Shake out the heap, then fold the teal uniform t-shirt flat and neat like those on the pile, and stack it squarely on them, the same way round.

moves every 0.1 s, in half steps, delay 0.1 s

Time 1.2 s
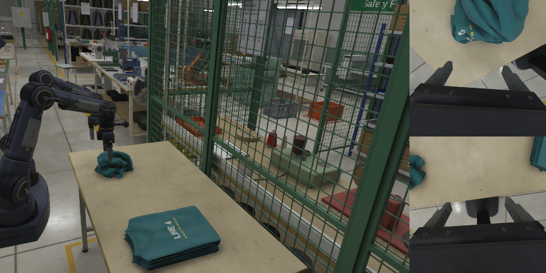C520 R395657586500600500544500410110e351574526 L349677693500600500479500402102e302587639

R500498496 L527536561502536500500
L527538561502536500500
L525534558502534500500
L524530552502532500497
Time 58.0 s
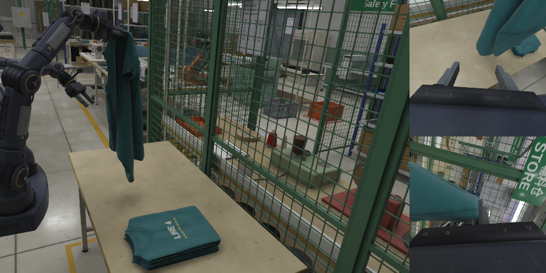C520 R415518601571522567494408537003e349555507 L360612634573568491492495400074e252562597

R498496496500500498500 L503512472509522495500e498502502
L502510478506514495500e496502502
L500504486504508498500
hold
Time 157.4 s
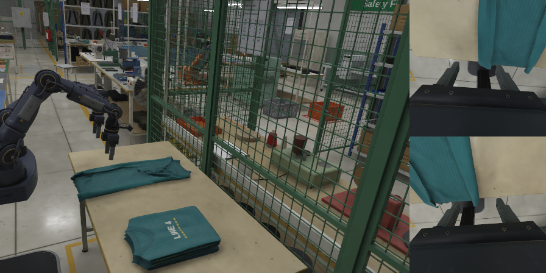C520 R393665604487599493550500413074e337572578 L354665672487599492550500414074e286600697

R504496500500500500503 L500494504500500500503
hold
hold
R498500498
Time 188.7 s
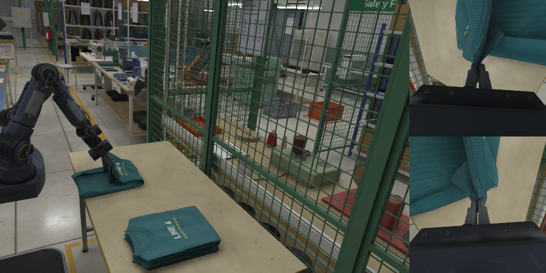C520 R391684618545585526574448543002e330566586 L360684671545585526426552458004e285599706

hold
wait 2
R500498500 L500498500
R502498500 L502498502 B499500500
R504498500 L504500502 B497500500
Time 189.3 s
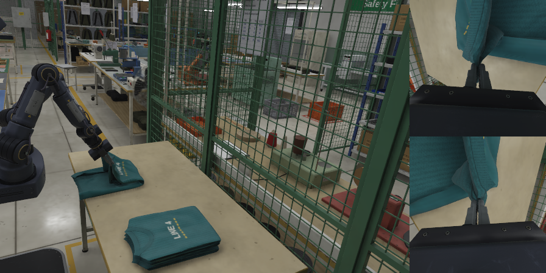C520 R391684619545585526574448543002e330566586 L360684672545585526426552458004e285599706

R504498502 L504498502 B496500500
R506498503 L504498502 B495500500
R508500503 L509498505 B495500500
R510500503 L511498505 B494500500
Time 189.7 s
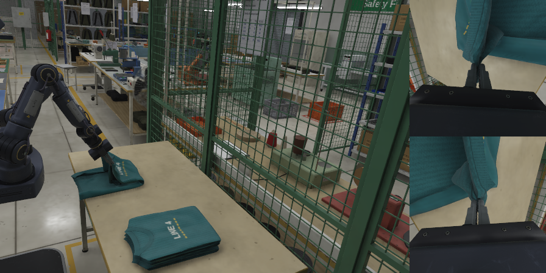C520 R391684619545585526574448543002e330566585 L360685671545586526426552458004e284599705

R513498505 L511498507 B493500500
R513498505 L511498507 B492500500
R513498507 L515498506 B491500500
R515498508 L517498508 B490500500
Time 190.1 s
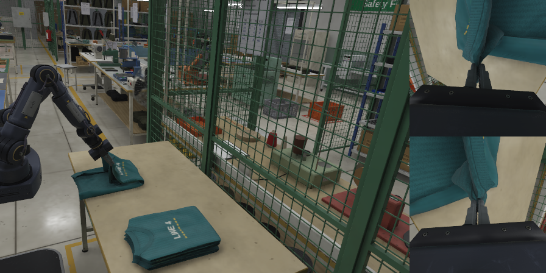C520 R391684619545585526574448543002e329567583 L360684672545586526426552458004e281600703

R519498508 L517498510e504512504 B489500500
R519498510 L517498510 B488500500
R519498512 L519498510 B488500501
R521498512 L521498510 B487500501
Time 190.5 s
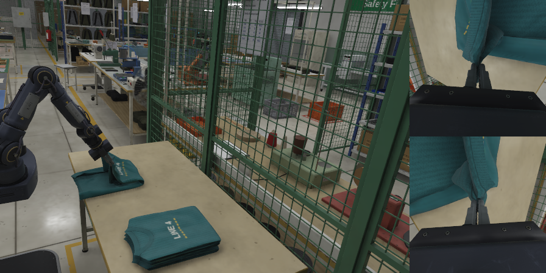C520 R391684619545585526574448543002e327568581 L360685672545586526426552458004e278602701

R521498510 L521498512 B487500500
R523498511 L522498514 B486500500
R526498513 L524498513 B485500500
R524498513 L524498513 B485500500
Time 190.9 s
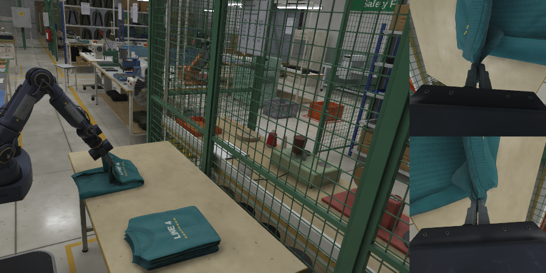C520 R391684619545586526574448543002e326570578 L360685672545586526426552458004e275603697

R524498513 L524496515 B485500500
R526500513 L526498515e512516503 B484500500
R526498513 L528498513 B484500500
R528498515 L528498515 B483500500
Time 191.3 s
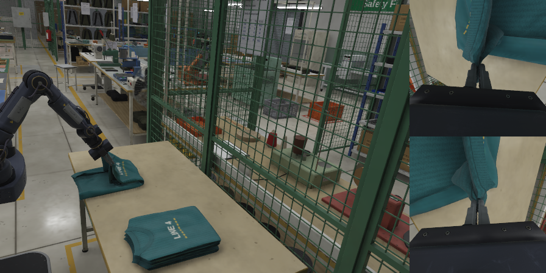C520 R391684619545585526574448543002e324573575 L360685672545586526425552458004e271606694

R528498515 L526496515 B484500501
R530498515 L528498517 B483500501
R528498515 L528498517 B483500500
R528498515 L528498517 B483500500
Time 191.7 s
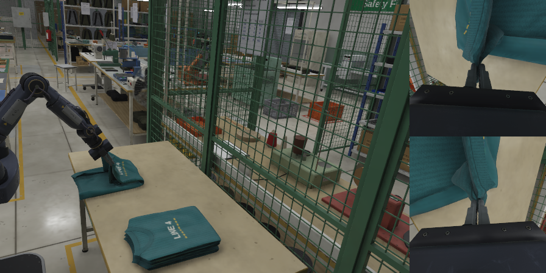C520 R391684619545586526574448543002e322576571 L360685672545586526426552458004e268608690

R526496515 L526496513 B483500500
R528498515 L528498515e516520498 B483500500
R528498513 L526498517 B483500500
R528498515 L528498517 B483500500
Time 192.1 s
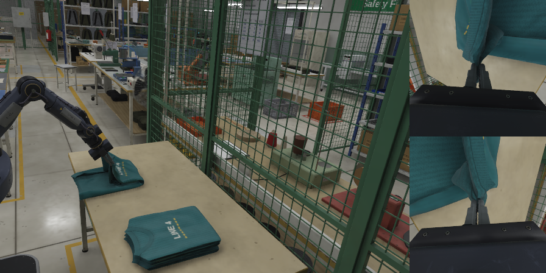C520 R390684619545586526574448543002e320579568 L360684672545586526426552458004e264611685

R528498515 L528496515 B484500500
R526498515 L526498515 B484500501
R526500513 L524498515 B484500501
R524498513 L524498515 B484500500
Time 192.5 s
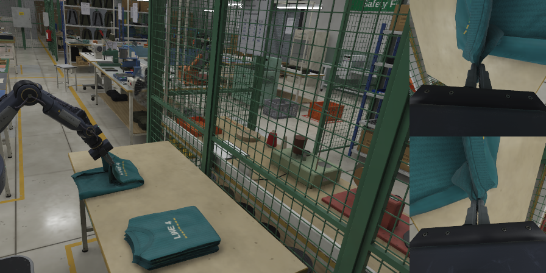C520 R391684619545586526574448543002e318583565 L360685672545586526426552457004e262613680

R523498511 L523496511 B486500500
R524498513 L523498511 B486500500
R521498512 L522498514 B486500500
R521498510 L519498512 B487500500
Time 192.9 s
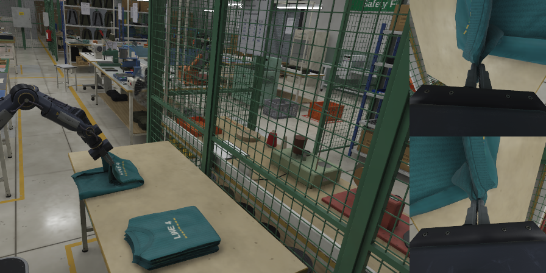C520 R390685619545586526574448543002e316587563 L360685672545586526426552457004e260616675

R519496510 L517498510e514520496 B488500500
R517498510 L517498512 B489500500
R517500510 L517498512 B489500500
R517498508 L517496508 B490500500
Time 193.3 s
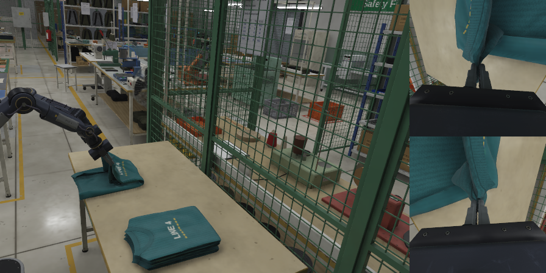C520 R390684619545586526574448543002e314591561 L360685672545586526426552458004e258619672

R515498506 L515498508 B490500500
R513496507 L513498507 B491500500
R511498507 L511498507 B492500500
R509498505 L509498505 B494500501
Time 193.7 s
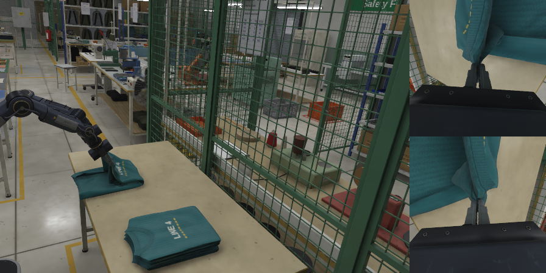C520 R390684619545585526574448543002e312594560 L360684672545586526426552458004e257620668

R508498503 L507498505 B495500501
R508498503 L507498505 B495500500
R506498501 L504498502 B496500500
R502498500 L502496500 B497500500
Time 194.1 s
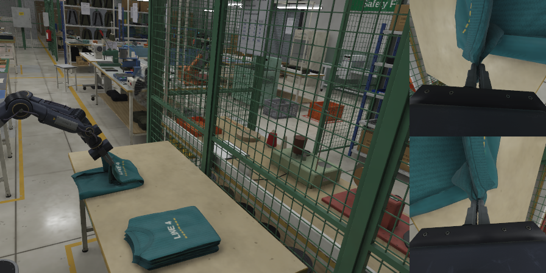C520 R390684619545585526574448543002e311595559 L360685672545586526426552457004e256621666

hold
R500498500 L500498500
hold
hold
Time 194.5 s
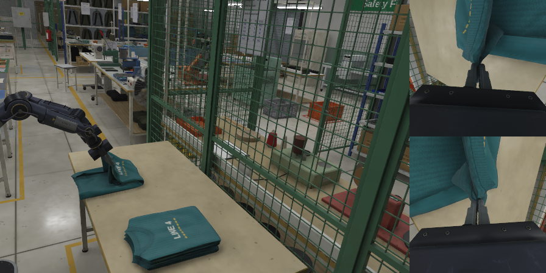C520 R390684620545585526574448543002e311596559 L360684672545586526426552457004e256621666

hold
hold
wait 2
R504486502502500496500 L504486502502500496500
R512470503505500491500 L512472503505500491500
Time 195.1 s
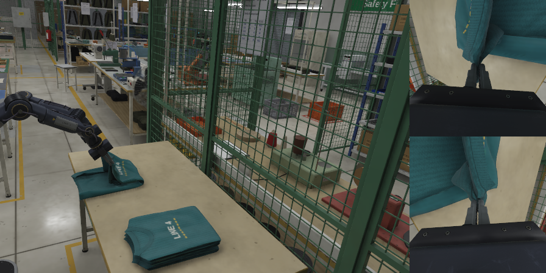C520 R391683620546585527573447543002e311596559 L360684672546585526426553458004e256621666

R519452506509500487500 L521458506509500487500
R525442507510502483500 L527448507510500483500
R527438509512502481500 L529442509512500481500
R527438511512500481500 L529442511512500481500
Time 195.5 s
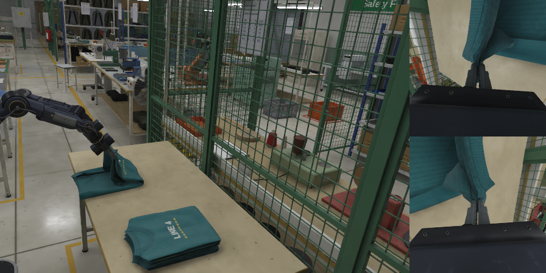C520 R396672622555577532567436538002e309592558 L366673674555577532433564462004e256617665

R529436511512500481500 L531442511512500481500e503494494
R529436511512502481500 L531442511512500481500
R530438513512502481500 L530444513512500481500
R528438513510500481500 L530442513512500479500
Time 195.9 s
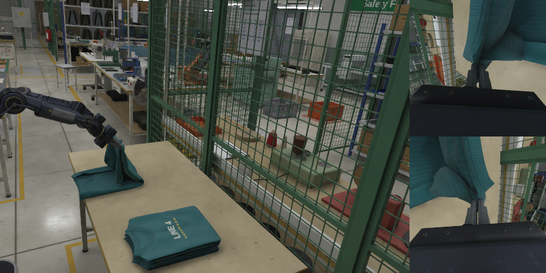C520 R403659625566565538557424532002e307589558 L373661677565566538443575468004e257614663

R529438511510500479500 L529442511512500479500
R529440511512500481500 L529444511512500481500
R527442511512500483500 L527448511510500483500
R523450509508500485500 L523456509508500485500e511506491
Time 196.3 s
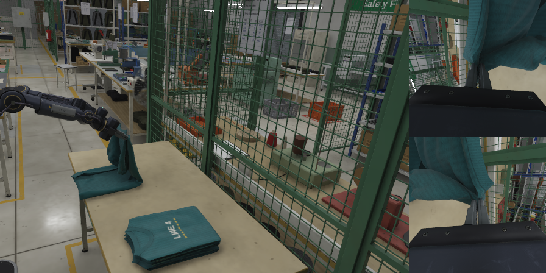C520 R410646627574553542546415526002e306589559 L380649679574553542454585474004e259612660

R517460508507500487500 L517462508509500487500
R513472505505500489500 L511472507507500489500
R506484501503500494500 L506484501
hold
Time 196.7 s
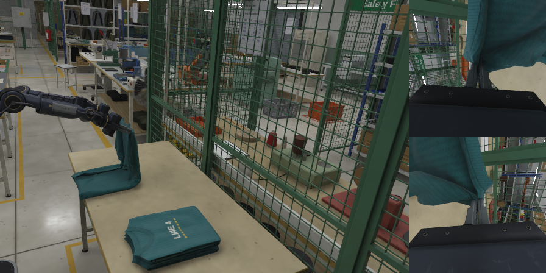C520 R413640629577545544539411523002e306589560 L384644681577546544460589478004e259612659

hold
hold
hold
hold
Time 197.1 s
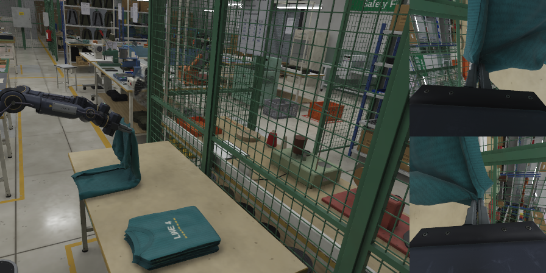C520 R413640629577545544539411523002e306589560 L384644681577546544460589478004e260612659

hold
hold
hold
hold
